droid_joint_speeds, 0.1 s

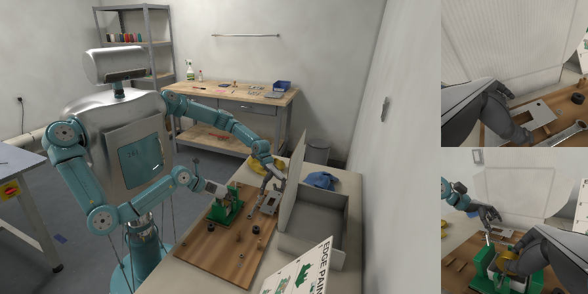R joints 42 8 -59 102 18 -63 76, 457 123 94, -6 61 -79, 99 10 1, 4, tips 16 33 124, 16 60 125, 7 45 63. L joints 54 52 -60 79 78 -32 34, 600 279 59, 7 -56 -82, -99 -13 0, 53, tips 15 -1 125, 15 -93 126, 6 -44 74. Torso joints 344. Base. Camera 906 -539 721, -52 73 -45, 82 57 -2

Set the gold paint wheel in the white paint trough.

[0.00, 0.00, 0.00, -0.01, 0.00, 0.01, 0.00, 1.00, -0.002, -0.056, 0.026, -0.009, 0.045, 0.025, 0.000, 0.000, 0.000, -0.02, -0.03, -0.01, -0.02, -0.02, 0.03, 0.00, 0.45, 0.000, 0.000, 0.000, 0.000, 0.000, 0.000, 0.000, 0.000, 0.000, 0.000, 0.000, 0.000, 0.00]
